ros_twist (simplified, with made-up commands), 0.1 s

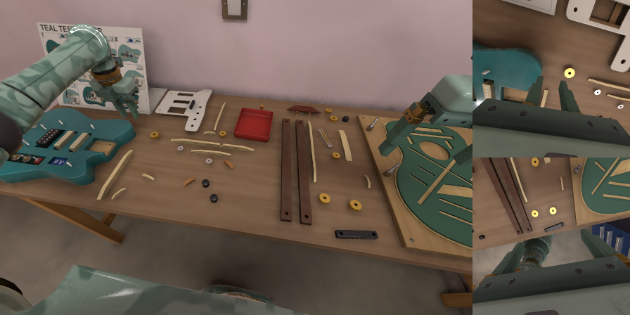R 393 -265 1120, 0 0 -100, 0 -100 0, 110. L 568 449 964, 0 0 -100, 3 -100 0, 32. Base. Head 10 52. Camera 143 13 1360, 61 11 -79, 17 -98 0

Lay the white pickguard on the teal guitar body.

right_twist: {linear: {x: 0.000, y: 0.000, z: 0.000}, angular: {x: 0.00, y: 0.00, z: 0.00}}
right_gripper: {position: 0.110}
left_twist: {linear: {x: 0.000, y: 0.000, z: 0.000}, angular: {x: 0.00, y: 0.00, z: 0.00}}
left_gripper: {position: 0.032}
cmd_vel: {linear: {x: 0.115, y: -0.085}, angular: {z: 0.01}}
head: {pan: 0.00, tilt: 0.00}
